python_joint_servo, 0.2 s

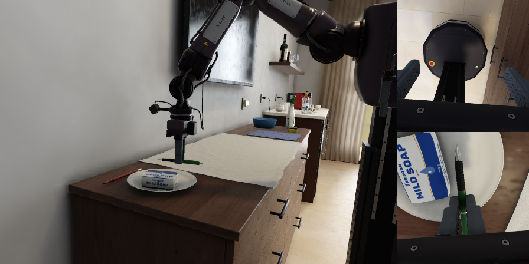R joints -29 130 -37 99 -15 26 13, 316 -586 875, 0 1 -100, -98 -21 0, 9. L joints 134 7 -105 121 -59 32 -153, 305 -38 1055, 0 0 -100, 0 -100 0, 110. Torso joints 739. Camera 1005 -195 1083, -89 -43 -16, -44 90 5
right.servo_j([-0.510, 2.273, -0.652, 1.726, -0.259, 0.453, 0.226])
right.gripper.move(0.009)
left.servo_j([2.333, 0.124, -1.832, 2.106, -1.024, 0.564, -2.671])
left.gripper.move(0.110)
torso.move(0.739)

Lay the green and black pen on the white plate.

right.servo_j([-0.593, 2.232, -0.632, 1.590, -0.227, 0.511, 0.114])
right.gripper.move(0.000)
left.servo_j([2.331, 0.124, -1.833, 2.107, -1.024, 0.562, -2.670])
